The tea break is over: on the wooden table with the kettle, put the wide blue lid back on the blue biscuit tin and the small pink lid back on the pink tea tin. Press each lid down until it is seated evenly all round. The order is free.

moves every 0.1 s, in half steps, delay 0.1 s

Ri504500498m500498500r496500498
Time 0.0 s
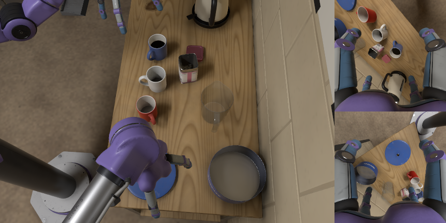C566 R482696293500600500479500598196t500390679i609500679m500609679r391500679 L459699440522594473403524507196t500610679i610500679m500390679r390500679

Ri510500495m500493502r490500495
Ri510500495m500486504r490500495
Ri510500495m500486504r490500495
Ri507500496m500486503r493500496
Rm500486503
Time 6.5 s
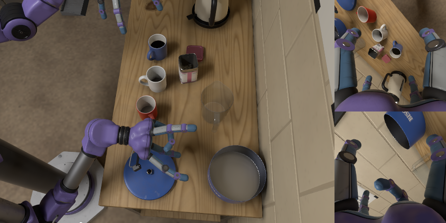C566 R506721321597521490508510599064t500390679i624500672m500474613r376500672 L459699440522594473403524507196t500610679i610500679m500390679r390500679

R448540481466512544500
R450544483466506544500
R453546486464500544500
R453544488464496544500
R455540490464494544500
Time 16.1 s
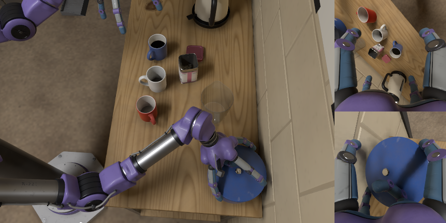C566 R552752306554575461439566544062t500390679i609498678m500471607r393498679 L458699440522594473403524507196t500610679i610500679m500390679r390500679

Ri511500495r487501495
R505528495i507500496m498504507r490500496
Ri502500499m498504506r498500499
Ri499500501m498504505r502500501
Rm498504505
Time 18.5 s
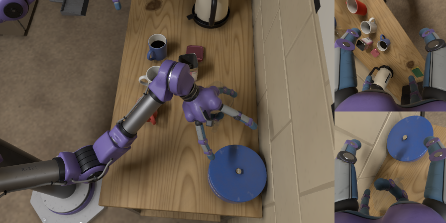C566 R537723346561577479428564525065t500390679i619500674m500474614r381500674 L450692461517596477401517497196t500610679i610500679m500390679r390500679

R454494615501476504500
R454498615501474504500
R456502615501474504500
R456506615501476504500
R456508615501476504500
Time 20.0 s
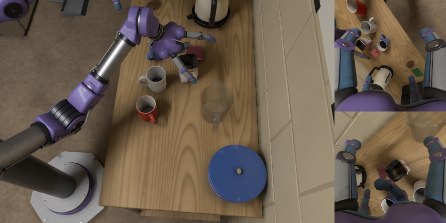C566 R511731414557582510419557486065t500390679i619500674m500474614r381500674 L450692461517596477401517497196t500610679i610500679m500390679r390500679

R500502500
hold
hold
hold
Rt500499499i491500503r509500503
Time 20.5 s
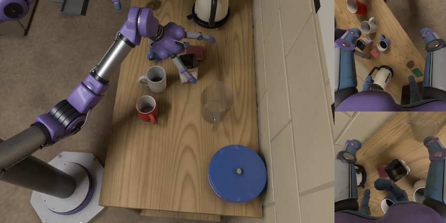C566 R510731415557582510419557486064t500390679i619500674m500474614r381500674 L450692461517596477401517497196t500610679i610500679m500390679r390500679

Rt500500499i487500505r513500505
Ri487500505r513500505
Ri487500505r513500505
Rt500501500i486500504r514500504
Ri486500504r514500504
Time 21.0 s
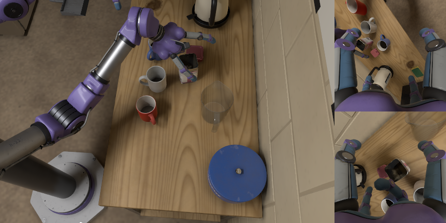C566 R510731414557582510419557486064t500390678i603500680m500474614r397500680 L450692461517596477401517497196t500610679i610500679m500390679r390500679

Ri486500503r514500503
Rt500503501i489500502r511500502
Rt500505501
Rt500508502i495500500r505500500
Rt500510501i496500499r504500499
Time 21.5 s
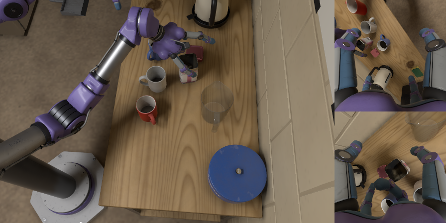C566 R510731414557582510419557486060t500395679i586500684m500474614r414500684 L450692461517596477401517497196t500610679i610500679m500390679r390500679

Rt500510501i496500500r504500500
R500504500t500509500i496500499r504500499
R500524500t500509499i495500499r505500499
R500546500t500509499
R500556500t500510499i495500499r505500499
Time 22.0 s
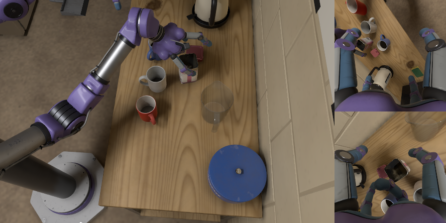C566 R510733415557582510419557486046t500409680i579500683m500474614r421500683 L450692461517596477401517497196t500610679i610500679m500390679r390500679

R500552500t500508499i495500499r505500499
R500540500r505500499
R500530500i495500499r505500499
R500516500i496500499r504500499
R500508500i496500498r504500498
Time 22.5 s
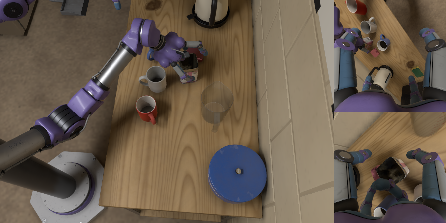C566 R511745415556582510419557486034t500420679i573500682m500474614r428500682 L450692461517596477401517497196t500610679i610500679m500390679r390500679

Ri496500498r504500498
Ri496500498r504500498
Ri496500499r503500499
hold
Ri490500500r510500500
Ri495500502r505500502
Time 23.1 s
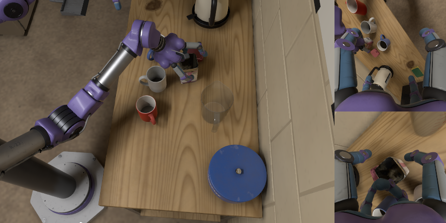C566 R511746415557582510419557486034t500420679i565500679m500474614r435500679 L450692461517596477401517497196t500610679i610500679m500390679r390500679

Ri495500502r505500502
Ri495500502r505500502
Ri495500502r505500502
Ri495500502r505500502
Ri495500501r505500501
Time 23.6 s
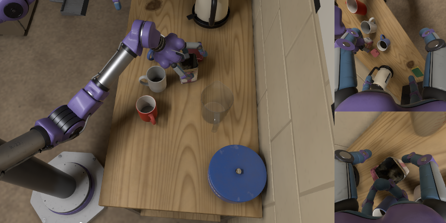C566 R511746415557582510419557486034t500420679i556500682m500474614r444500682 L450692461517596477401517497196t500610679i610500679m500390679r390500679

Ri495500501r505500501
Ri494500501r506500501
Ri493500501r506500501
Ri492500500r508500500
Ri491500499r509500499
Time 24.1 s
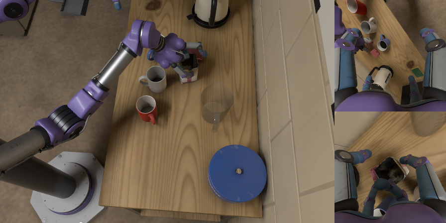C566 R511746415557582510419557486034t500420679i548500684m500474614r451500684 L450692461517596477401517497196t500610679i610500679m500390679r390500679

Ri490500499r509500499
R500500498i490501498r509500498
R499494490500502500500r510500498
R500488482
R499488474500504500500i491499498
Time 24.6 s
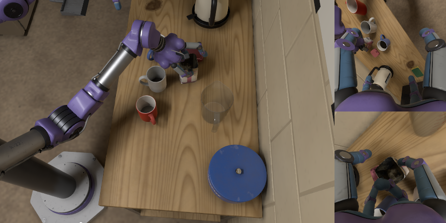C566 R510746414557582510419557486034t500420679i544501684m500474614r455500684 L450692461517596477401517497196t500610679i610500679m500390679r390500679

R498492469500508500500
R498498469500508500500
R497500473500508500500
R499506480
R498506486
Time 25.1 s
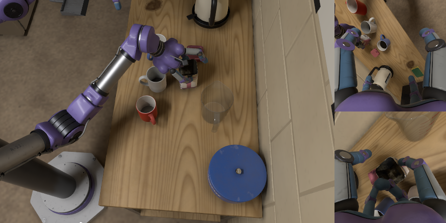C566 R510745406557582507419558491034t500420679i544501684m500474614r455501684 L450692461517596477401517497196t500610679i610500679m500390679r390500679

R499506492
R499504496
hold
R500502500
hold
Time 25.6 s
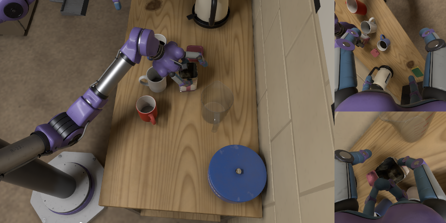C566 R510746404557582506419557492034t500420679i544500684m500474614r455501684 L450692461517596477401517497196t500610679i610500679m500390679r390500679

hold
Ri509500500r491500500
Ri510500501r489500501
Ri511500501r488500501
Ri507500499r492500499
Ri505500498r495500498
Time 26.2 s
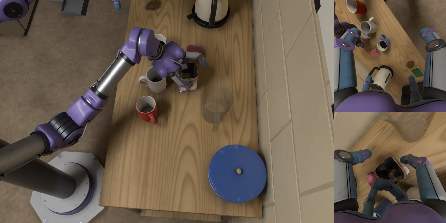C566 R510746404557582506419557492034t500420679i554500685m500474614r445501685 L450692461517596477401517497196t500610679i610500679m500390679r390500679

Ri505500498r495500498
Ri505500498r495499498
Ri505500498r495499498
Ri505500498r495500498
Ri505500498r495500498
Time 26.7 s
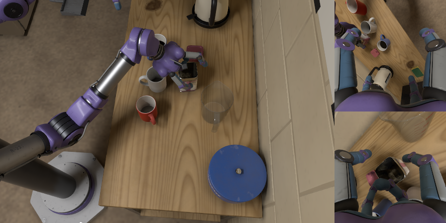C566 R510746404557582506419557492034t500420679i561500681m500474614r437500681 L450692461517596477401517497196t500610679i610500679m500390679r390500679

Ri505500498r494500498
Ri506500498r494500498
R500494500i506500499r496500499
R500466502
R503434508500498500500
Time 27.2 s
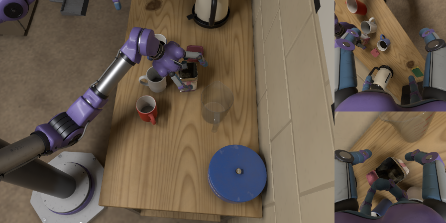C566 R510745404557582506419557492034t500420679i568500679m500474614r431500679 L450692461517596477401517497196t500610679i610500679m500390679r390500679

R509418538500488498500
R519426573500474498500
R525460600501464496500
R527496613501458496500
R526530606503460496500
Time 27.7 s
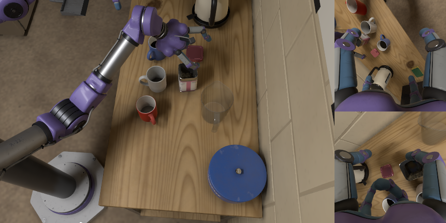C566 R515730425555581519424559472034t500420679i569500679m500474614r431500679 L450692461517596477401517497196t500610679i610500679m500390679r390500679

R524548592505466495500
R517560567505474495500
R510560544504480497500
R507552523
R505540511
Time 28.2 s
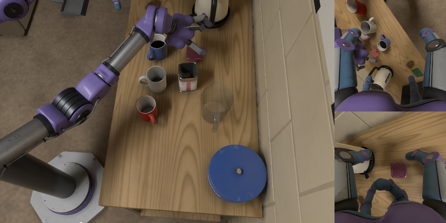C566 R519744441552579532433561458034t500420679i569500679m500474614r431500679 L450692461517596477401517497196t500610679i610500679m500390679r390500679

R501526504
R500516500
R500508500
hold
hold
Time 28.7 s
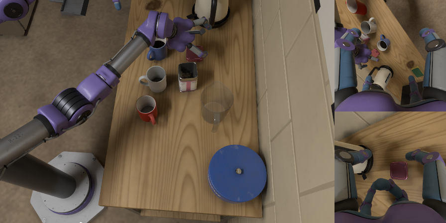C566 R519748442552579533433562458034t500420679i569500679m500474614r431500679 L450692461517596477401517497196t500610679i610500679m500390679r390500679

hold
R500530500
R500560500
R500574498
R502568500
R500556500
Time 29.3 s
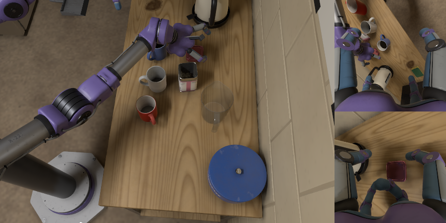C566 R519758442552579532433561458034t500420679i569500679m500474614r431500679 L450692461517596477401517497196t500610679i610500679m500390679r390500679

R500540500
R498524500
R500512500
hold
hold
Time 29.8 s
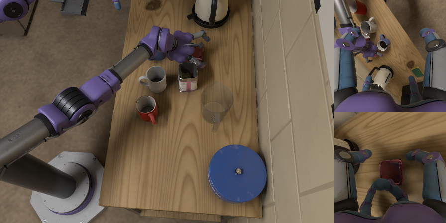C566 R519767442552579533433562458034t500420679i569500679m500474614r431500679 L450692461517596477401517497196t500610679i610500679m500390679r390500679

hold
Ri492500501r508500501
Ri495500502r505500502
Ri495500502r505500502
Ri494500502r506500502
Ri492500501r508500501
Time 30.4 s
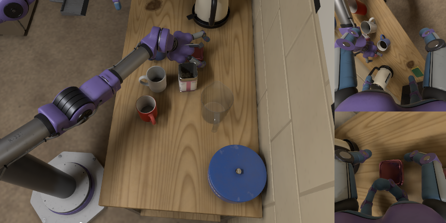C566 R519768442552579533433562458034t500420679i564500681m500474614r436500681 L450692461517596477401517497196t500610679i610500679m500390679r390500679

Ri491500500r508500500
Ri490500500r509500500
Ri490500499r509500499
Ri490500499r509500499
Ri490501499r509500500
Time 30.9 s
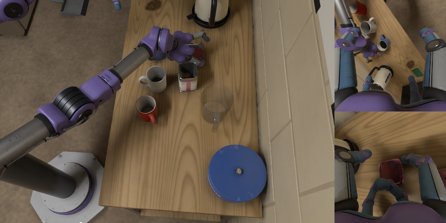C566 R519768442552579533433562458034t500420679i553500682m500474614r446500682 L450692461517596477401517497196t500610679i610500679m500390679r390500679

Ri489501498
Rr509500499
R500496500i490500498
R500474500
R498446498
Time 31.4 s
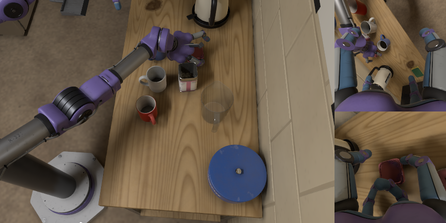C566 R519767442552579533433561458034t500420679i552500682m500474614r447500683 L450692461517596477401517497196t500610679i610500679m500390679r390500679

R497418494
R496402487
R493396479
R488400466
R483410449
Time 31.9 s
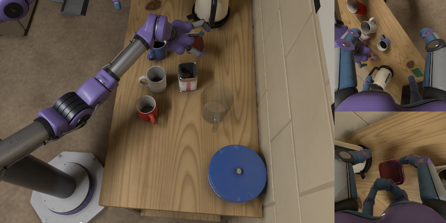C566 R518746439552579533433562458034t500420679i552500682m500474614r447500683 L450692461517596477401517497196t500610679i610500679m500390679r390500679

R478422435
R472444420
R468468407498502502500
R465496402
R466512409498502502500
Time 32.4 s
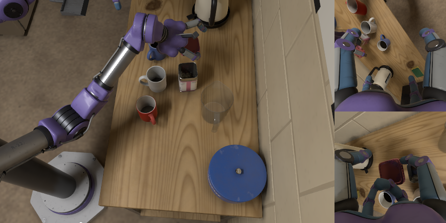C566 R511728421553578533434562459034t500420679i552500682m500474614r447500683 L450692461517596477401517497196t500610679i610500679m500390679r390500679

R472524422
R478526437498502502500
R484524453
R490518468
R494512481
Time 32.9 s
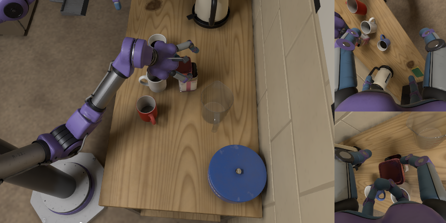C566 R503732401553578533433562459034t500420679i552500682m500474614r447500683 L450692461517596477401517497196t500610679i610500679m500390679r390500679

R497508490
hold
hold
hold
R517502510
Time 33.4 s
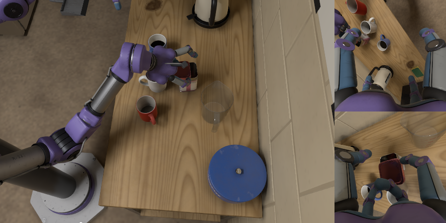C566 R503734399552579532433561459034t500420679i552500682m500474614r447500683 L450692461517596477401517497196t500610679i610500679m500390679r390500679

R534504521500502500500
R536510521
R526510518
R515510510
R507510505
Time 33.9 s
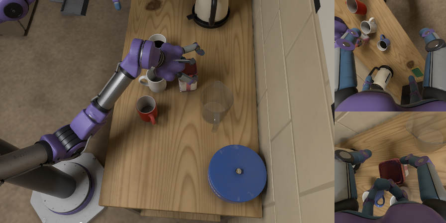C566 R510736403553579531432561459034t500420679i552500682m500474614r447500683 L450692461517596477401517497196t500610679i610500679m500390679r390500679

R502512500
R500512500500500498500
R500512500
R500512500
R500512500
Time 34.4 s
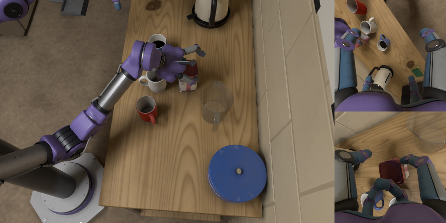C566 R510739403553579531433562459034t500420679i552500682m500474614r447500683 L450692461517596477401517497196t500610679i610500679m500390679r390500679

R500512500
R500512500
R500512500
hold
hold
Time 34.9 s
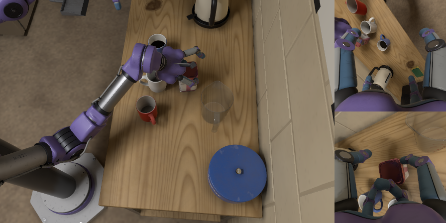C566 R510742403553579531433562460034t500420679i551500682m500474614r447500683 L450692461517596477401517497196t500610679i610500679m500390679r390500679

hold
Ri511500500r489500500
Ri511500501r489500501
Ri512500501r488500501
Ri508500499r493500499
Ri505500498r495500498
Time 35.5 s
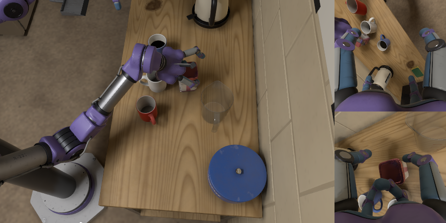C566 R510742403553579531433562460034t500420679i561500683m500474614r437500683 L450692461517596477401517497196t500610679i610500679m500390679r390500679

Ri505500498r495500498
Ri504500498r497500498
Ri502500498r499500498
Ri500500498
Rr501500498
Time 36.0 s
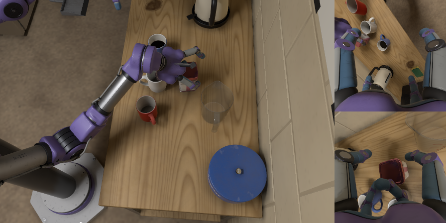C566 R510742403553579531433562459034t500420679i567500679m500474614r432500679 L450692461517596477401517497196t500610679i610500679m500390679r390500679

Rr501500499
hold
R498498502
R495482507
R490464517
R482462530
R476474541
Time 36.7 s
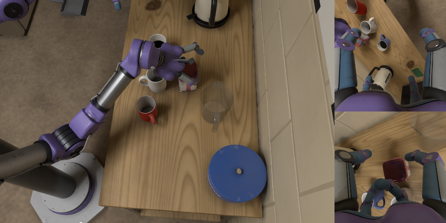C566 R508737407553579532433562460034t500420679i567500679m500474614r433500679 L450692461517596477401517497196t500610679i610500679m500390679r390500679

R474490547
R474500545
R479508536
R487512522
R492514511
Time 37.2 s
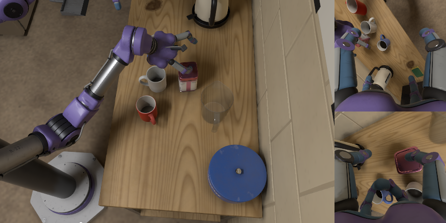C566 R502737417553579531433562459034t500420679i567500679m500474614r433500679 L450692461517596477401517497196t500610679i610500679m500390679r390500679

R497514506
R500518502
R500522500
R500524500
R500530502i502503501
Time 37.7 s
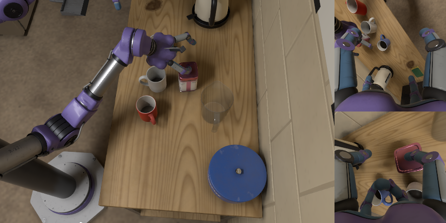C566 R502740417554578531433562459034t500420679i566497678m500474614r433500679 L450692461517596477401517497196t500610679i610500679m500390679r390500679

R500536502i502507502
R500538502i500509502
R500536502503498506500i499509503
Ri497509503
Ri496509503
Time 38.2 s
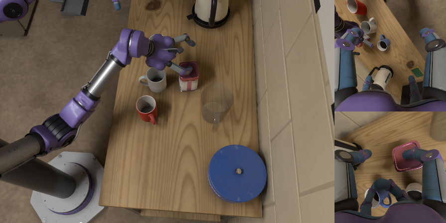C566 R501742417556578529434563459034t500420679i566490677m500474614r433500679 L450692461517596477402517497196t500610679i610500679m500390679r390500679

R503530504i495509503
Ri496509503
Ri496509503
Ri497509503
R501524504i498509503
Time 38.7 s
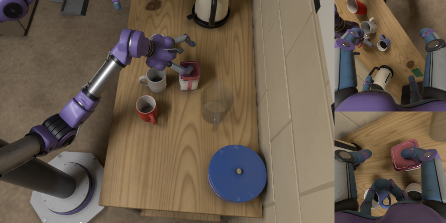C566 R502742417556577529434563459034t500420679i566484678m500474614r433500679 L450692461517596477402517497196t500610679i610500679m500390679r390500679

R501500504i499509503
R501466504i499509502
R502430498i500509500
R500402488i501509499
R492398473i501508499
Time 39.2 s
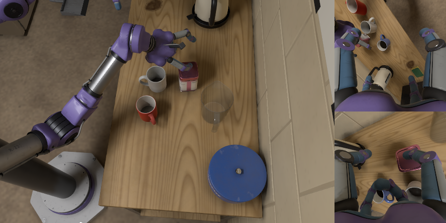C566 R501729416554578531433562460034t500420679i566496680m500474614r433500679 L450692461517596477401517497196t500610679i610500679m500390679r390500679

R485408458
R478422439i501501500
R472436422
R470456409
R468472405
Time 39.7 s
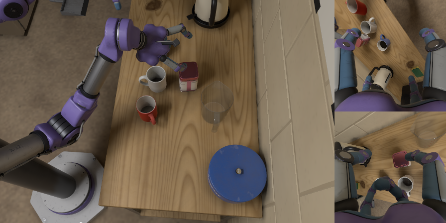C566 R495710399553578532433562460034t500420679i567500679m500474614r433500679 L450692461517596477401517497196t500610679i610500679m500390679r390500679

R471484415
R477494430
R485502458
hold
hold
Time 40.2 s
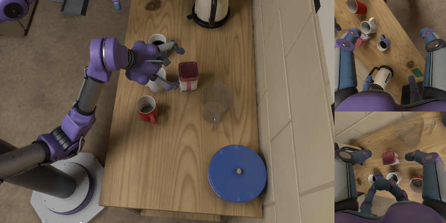C566 R490708384553578532433562460034t500420679i567500679m500474614r433500679 L450692461517596477401517497196t500610679i610500679m500390679r390500679

hold
hold
hold
R500500500
hold
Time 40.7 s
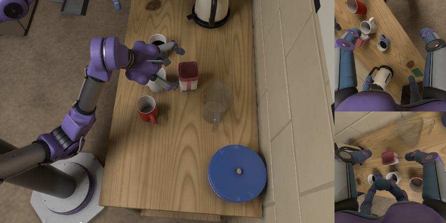C566 R490708384553579532432562460034t500420679i567500679m500474614r433500679 L450692461517596477401517497196t500610679i610500679m500390679r390500679

hold
hold
hold
hold
hold
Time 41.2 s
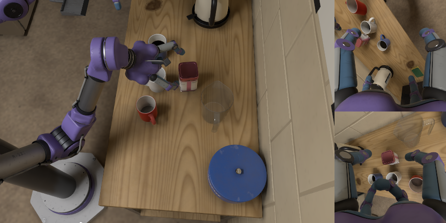C566 R490708384553579532432561460034t500420679i567500679m500474614r433500679 L450692461517596477401517497196t500610679i610500679m500390679r390500679

done
